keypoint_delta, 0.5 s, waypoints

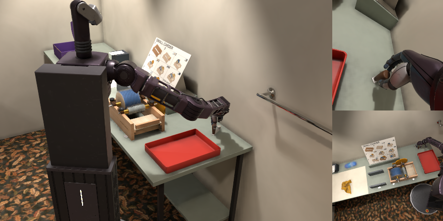R 268 909 1559, 0 100 0, 2 0 100, 30, tips 12 18 105, 20 61 105, 5 60 105, -8 34 55, -18 33 50. Base. Camera 963, 1 47 88, 100 -1 0

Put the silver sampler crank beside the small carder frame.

R500508500501500512501500487t500504500i500493501m500491500r500500500l500500500 B500500500
